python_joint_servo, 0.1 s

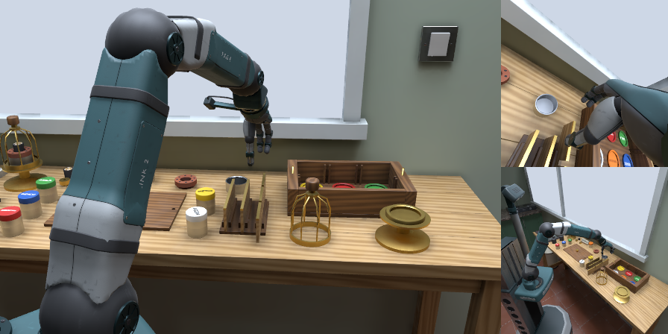R joints -32 24 89 30 0, 582 343 117, 0 0 -100, 85 53 0, 71, tips 15 4 125, 24 90 126, 6 90 125. Torso joints 492. Camera -57 -495 516, 55 74 -38, 80 -60 -1
arm.servo_j([-0.557, 0.414, 1.561, 0.524, -0.002])
arm.gripper.move(0.071)
arm.move_thumb(0.015, 0.004, 0.125)
arm.move_index(0.024, 0.090, 0.126)
arm.move_middle(0.006, 0.090, 0.125)
torso.move(0.492)

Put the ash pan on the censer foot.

arm.servo_j([-0.621, 0.496, 1.498, 0.506, 0.000])
